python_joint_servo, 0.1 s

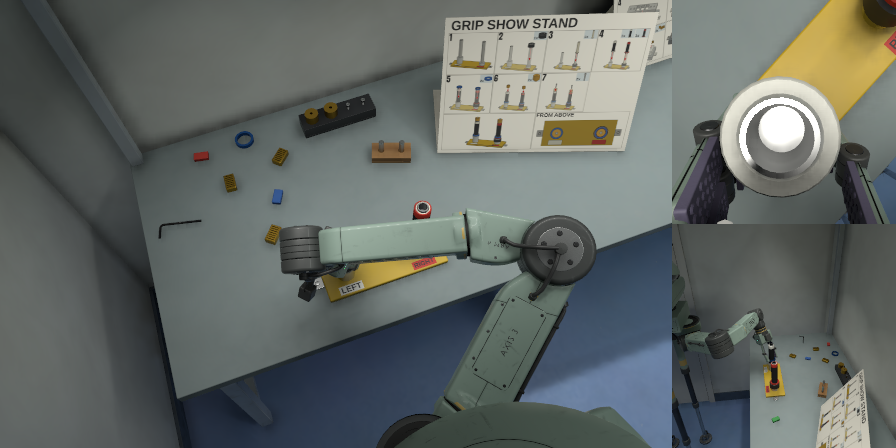R joints 60 110 -83 131 -92 94 -60, 641 -21 900, 28 -31 -91, -74 -67 0, 43. Torso joints 617. Base. Camera 186 81 1893, 47 -10 -88, -32 -95 -6
arm.servo_j([1.046, 1.923, -1.452, 2.293, -1.605, 1.637, -1.047])
arm.gripper.move(0.043)
torso.move(0.617)
base.move(0.000, 0.000, 0.000)

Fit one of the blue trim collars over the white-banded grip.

arm.servo_j([0.989, 1.981, -1.508, 2.359, -1.705, 1.670, -0.928])
arm.gripper.move(0.034)
